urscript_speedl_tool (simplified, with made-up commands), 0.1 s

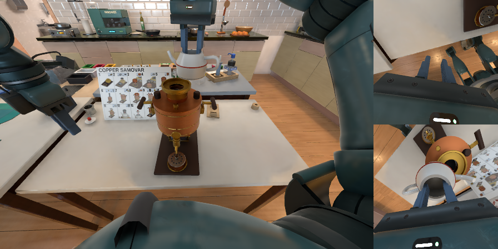R 16 105 433, 0 100 0, -92 0 40, 35. L -304 226 231, 0 100 0, 89 0 -45, 28. Base. Head -17 43. Camera 508, 0 68 73, 100 0 0

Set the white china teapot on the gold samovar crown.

right: speedl(in_tool([-0.001, 0.135, 0.034, 0.00, 0.03, -0.71]), a=5)
right: rq_move(168)
left: speedl(in_tool([0.000, 0.000, 0.000, 0.00, 0.00, 0.00]), a=5)
left: rq_move(191)
set_base([0.000, 0.000, 0.00])
set_head([0.00, 0.00])
